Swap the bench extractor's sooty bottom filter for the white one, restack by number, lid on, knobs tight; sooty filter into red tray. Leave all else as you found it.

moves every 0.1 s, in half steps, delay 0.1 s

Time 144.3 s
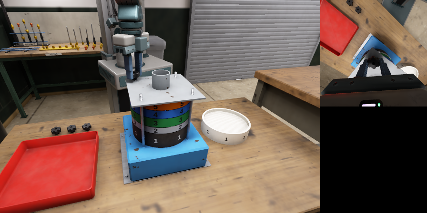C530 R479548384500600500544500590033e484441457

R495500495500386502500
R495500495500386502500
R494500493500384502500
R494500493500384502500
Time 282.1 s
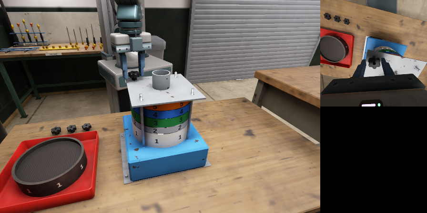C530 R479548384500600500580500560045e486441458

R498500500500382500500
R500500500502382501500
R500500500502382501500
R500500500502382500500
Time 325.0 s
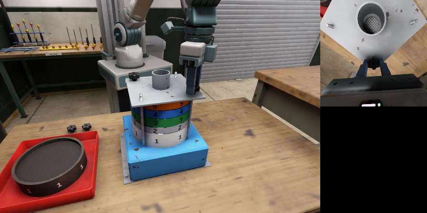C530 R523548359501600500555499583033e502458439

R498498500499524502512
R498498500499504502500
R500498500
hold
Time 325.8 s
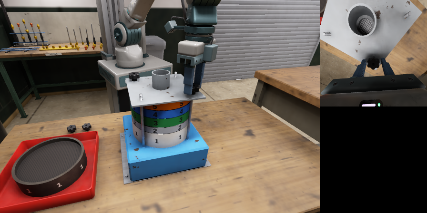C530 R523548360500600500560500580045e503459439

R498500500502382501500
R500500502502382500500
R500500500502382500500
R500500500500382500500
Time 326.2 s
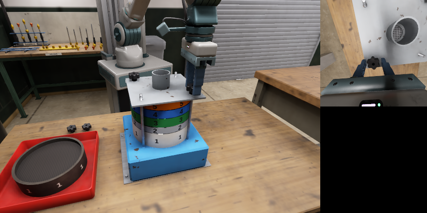C530 R523548360500600500469500595045e497457437

R500500500500382500500
R500500500500384502500
R500500500500384502500
R500500500502382500500
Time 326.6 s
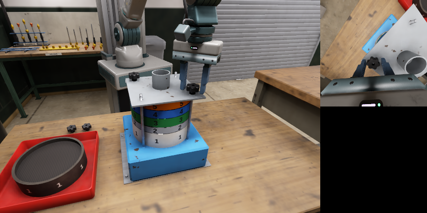C530 R523548359500600500412500547045e491455434

R498500500502382500500
R500500500500382500500
R502500500500382502500
R500500500500382502500
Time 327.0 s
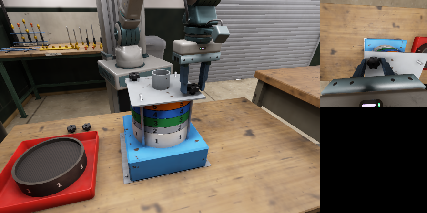C530 R523548359500600500412500452045e485455431

R500502500502384500500
R500502500502384500500
R500500500500382500500
R500500500500382500500
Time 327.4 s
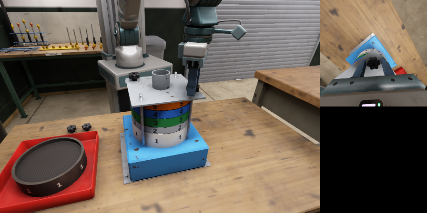C530 R523548359500600500479500402045e480456428

R500500502500382500500
R500500500500382502500
R500500500500382502500
R500500500500384500500e466512480
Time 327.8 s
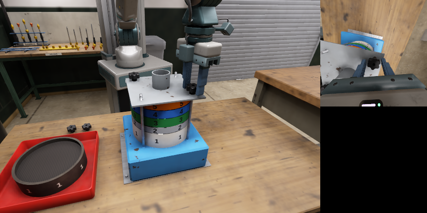C530 R523548359500600500562500422045e474457425

R500500500502392500500
R498500500500432500500
R502500500500474500500
hold
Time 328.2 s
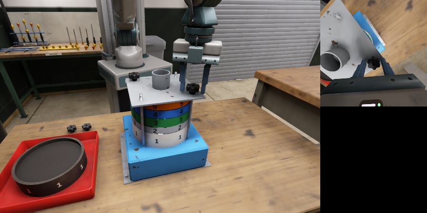C530 R523548359500600500596500473045e468459421

R500500500
hold
hold
R500500500500500500460
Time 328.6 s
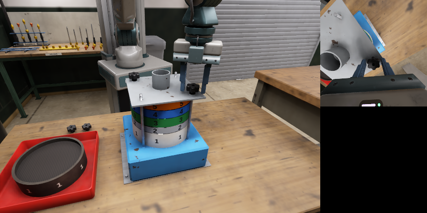C530 R523548359500600500597500474045e468459421

R500500500500500500460
R500500500500500500467
hold
R500500500500526500500
R500500500500572498500
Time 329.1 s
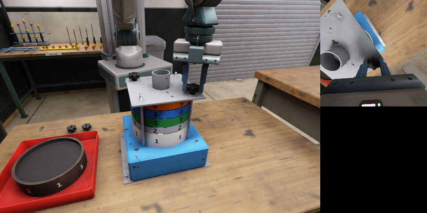C530 R523548359500600500597500474033e468459421

R500500500500606500500
R500500500500616500500
R500500500498618500500
R500500500498618500500
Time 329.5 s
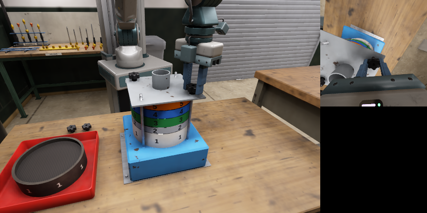C530 R523548359500600500559500420033e473457424

R500500500498618500500
R498500500498618500500
R498498500498618500500
R498498500498618500500
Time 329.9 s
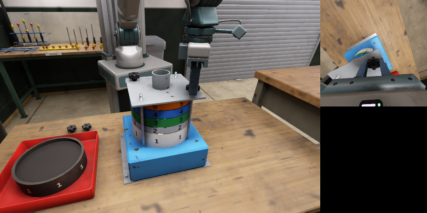C530 R523548359500600501476501403033e479456427

R498498500498618500500
R498498500498618500500
R498498500498618500500
R498498500499618502500
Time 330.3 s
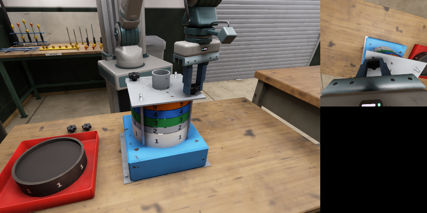C530 R523548359501600501410501456033e484456430

R498498500499616502500
R498498500499616502500
R498498500499618502500
R500498500499618502500
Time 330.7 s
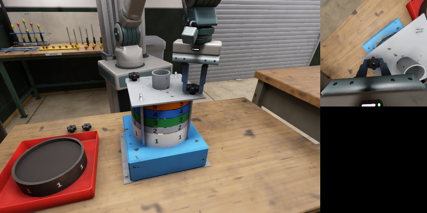C530 R523548359501600501405501530033e490456433

R500498500499618502500
R500498500499618502500
R500498500499618502500
R500498500500618502500
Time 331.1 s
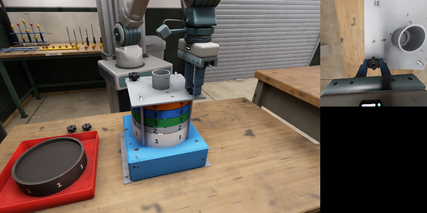C530 R523548359501600500472500596033e496457436

R500496500500618502500
R500496500500618502500
R500496500500592502500
R500496500500544502500
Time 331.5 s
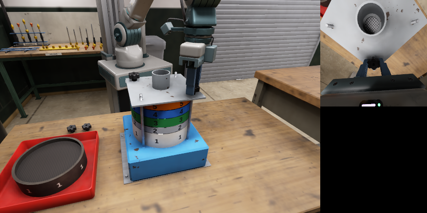C530 R523549359501600500546500589033e502459439

R500496500500512502512
hold
hold
hold
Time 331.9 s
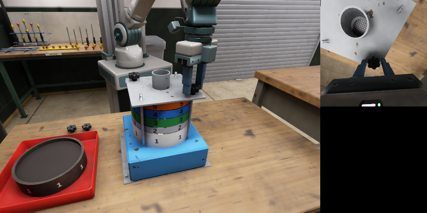C530 R523548359500600500571500570045e504459440

R498502500500472500500
R498502500500426500500
R498500500500396500500
R500500500502384501500
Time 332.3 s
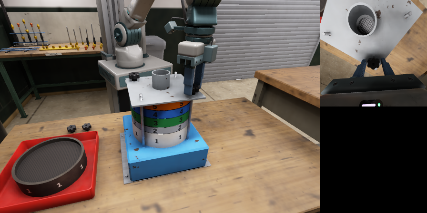C530 R523548359500600500552500586045e502459439

R500500500502382501500
R500500500500382500500
R498500500500382500500
R500500500502382500500
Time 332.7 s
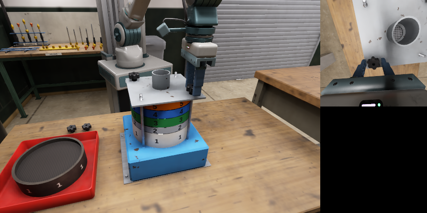C530 R523548359500600500468500595045e496457436

R502500500502384501500
R500500500500384502500
R500500500500382500500
R498500500502382500500
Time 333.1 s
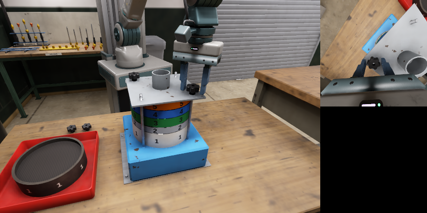C530 R523548359500600500407500537045e490456434

R498500499502382500500
R500500500500382500500
R500500500500382500500
R500500500500384502500
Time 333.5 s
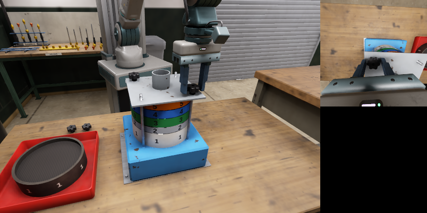C530 R523548359500600500412500452045e484455431

R500500500500384502500
R500500502500382500500
R500500500500382500500
R500500500500382500500
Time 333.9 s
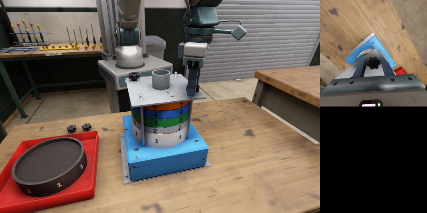C530 R523548359500600500469500405045e479456428

R500500500502382501500
R500500500500382502500
R500502500500384500500
R500502502502384500500
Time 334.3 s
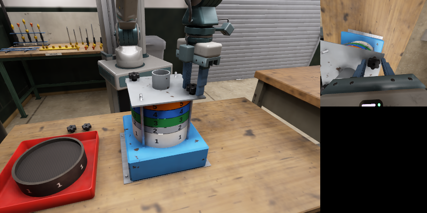C530 R523548359500600500562500422045e473457424

R500500500502408500500
R500500498500454500500
R500500500
hold
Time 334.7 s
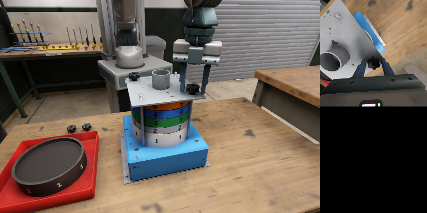C530 R523548359500600500596500472045e469459422

hold
R500500500500500500460
R500500500500500500460
R500500500500500500467
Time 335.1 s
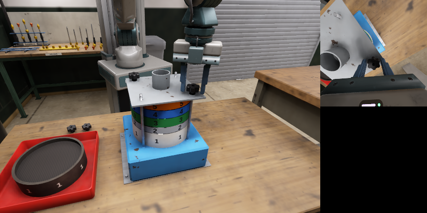C530 R523548359500600500597500474033e469459422

hold
R500500500500526500500
R500500500500572500500
R500500500500606500500
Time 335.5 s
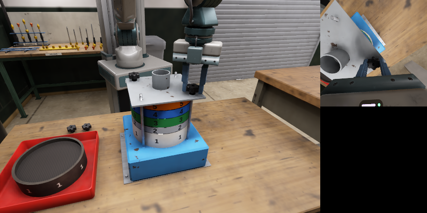C530 R523548359500600500592500460033e470459422

R500500500500616498500
R500500500498618499500
R500500500498618500500
R500500500498618500500
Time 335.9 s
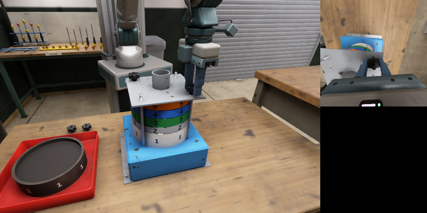C530 R523548359500600501530501405033e475457425

R500500500498618500500
R500498500498618500500
R500498500498618500500e520494514
R498498500498618500500
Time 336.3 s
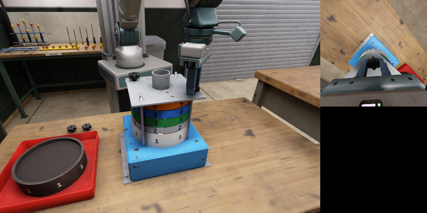C530 R523548359501600501446501416033e481456428

R498498500498618500500
R498498500498618500500
R498498500499618502500
R498498500499618502500
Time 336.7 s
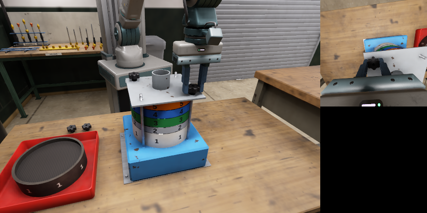C530 R523549359501600501401501487033e485455431

R500498500499618502500
R500498500499616502500
R498498500499616502500
R498498500499618502500
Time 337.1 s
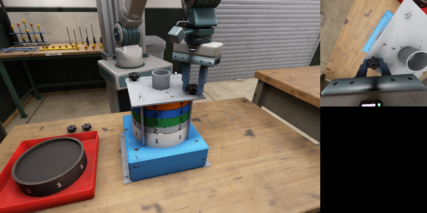C530 R523549359501600500426501567033e491456434

R498498500499618502500
R498498500499618502500
R498498500499618502500
R500496500500618502500
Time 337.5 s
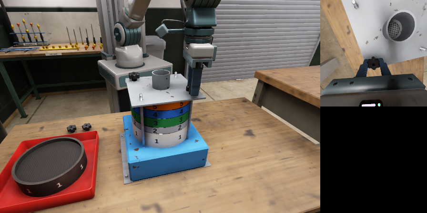C530 R523549359501600500504500600033e497457437

R500496500500618502500
R500496500500592502500
R500496500500546502500
R500496500500512502512
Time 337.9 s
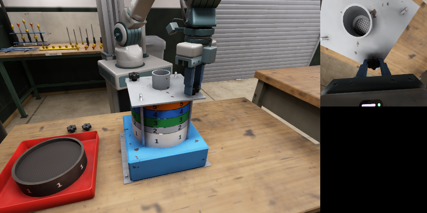C530 R523549359501600500570499572033e503459439

hold
R499500502500500502500
hold
R500500500500474500500
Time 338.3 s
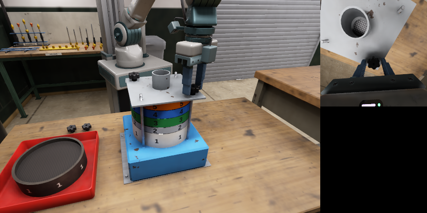C530 R523549359500600500571500570045e504459439

R500500500500430500500
R500500500500400500500
R498500500502388501500
R498500500502386501500
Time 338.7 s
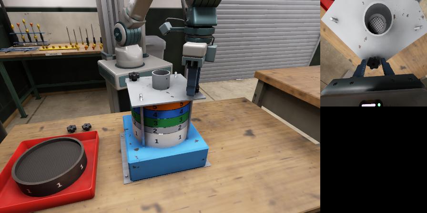C530 R523549360500600500525500597045e501458438

R500500498500388500500
R500500500500388500500
R500500500502388500500
R500500500502388501500
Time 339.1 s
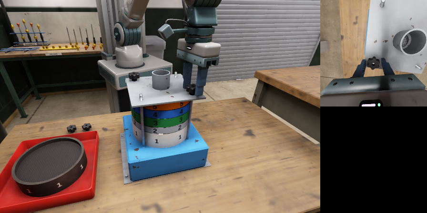C530 R523549360500600500444500583045e495456436

R500500500500388500500
R500500502500386500500
R500500500502386500500
R500500498502388501500
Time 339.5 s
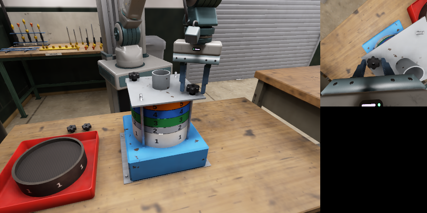C530 R523548360500600500403500525045e489455433

R500500500500388502500
R500500502500388500500
R500500500500388500500
R500500498502386500500
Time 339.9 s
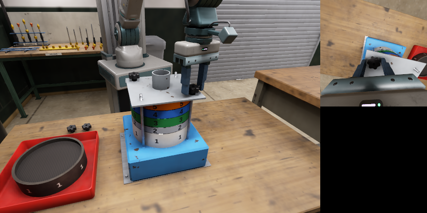C530 R523548360500600500423500436045e484455430

R500502500502386500500
R500500500500388500500
R500500502500388500500
R500500502500412500500
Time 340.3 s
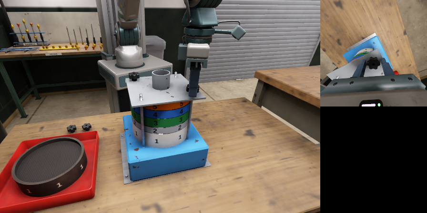C530 R523549359500600500486500401045e478456427

R500500500500456500500
hold
hold
hold
R500500500500502500460
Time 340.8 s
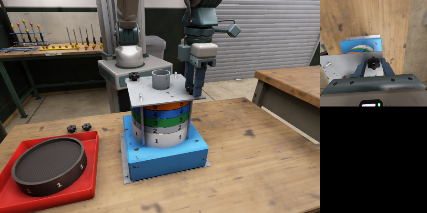C530 R523548359500600500526500403045e476456426

R500500500500500500460
R500500500500500500466
hold
R500500500500526500500
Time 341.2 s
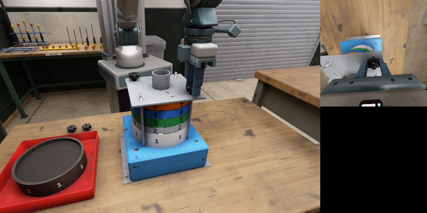C530 R523548359500600500526500403033e476456426

R500500500500572500500
R500500500500606500500
R500500500500618500500
R500500500500618500500
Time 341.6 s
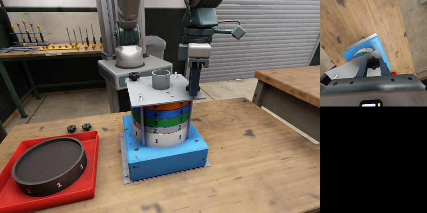C530 R523549359500600500481500402033e479456427

R500500500500618500500
R500500500498618500500
R500500500498618500500
R500500500498618500500
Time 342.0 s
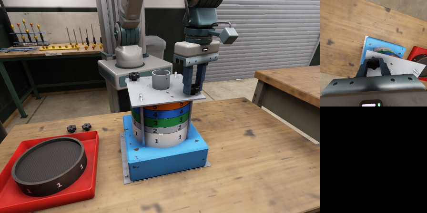C530 R523549359500600500412500452033e485456430

R500500500498618500500
R498500500498618500500
R498500500498618500500
R498500500498620500500
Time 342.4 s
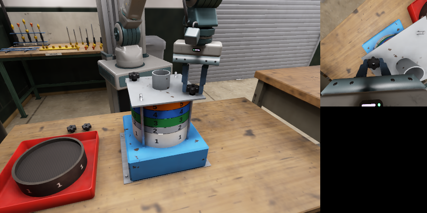C530 R523549359501600501407500536033e490456433

R500498500498620500500
R500498500498620500500e522504513
R500498500498618500500
R500498500498618500500
